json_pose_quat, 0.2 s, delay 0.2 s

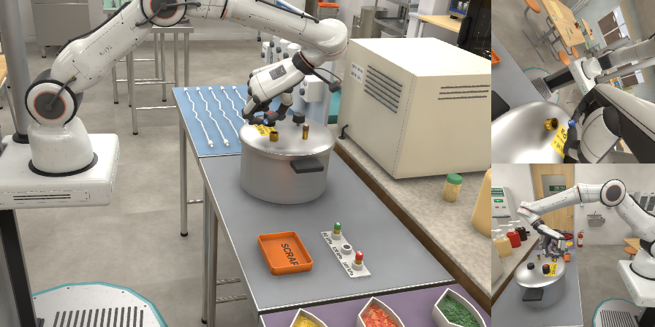R 592 47 212, -6 39 -92, -98 -17 -1, 3, tips 24 48 154, 26 81 157, 9 63 95, -14 59 85, -30 58 77. Base. Camera 333 -1186 735, 15 87 -46, 99 -15 5
{"arm": {"position": [0.592, 0.047, 0.212], "rotation": [0.133, -0.751, 0.628, 0.152], "gripper": 0.003, "thumb": [0.024, 0.048, 0.154], "index": [0.026, 0.081, 0.157], "middle": [0.009, 0.063, 0.095], "ring": [-0.014, 0.059, 0.085], "little": [-0.030, 0.058, 0.077]}, "base": [0.000, 0.000, 0.000]}

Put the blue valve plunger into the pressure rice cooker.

{"arm": {"position": [0.607, 0.025, 0.226], "rotation": [0.050, -0.832, 0.549, 0.064], "gripper": 0.000, "thumb": [0.024, 0.050, 0.153], "index": [0.027, 0.078, 0.155], "ring": [-0.014, 0.059, 0.084], "little": [-0.030, 0.058, 0.076]}}
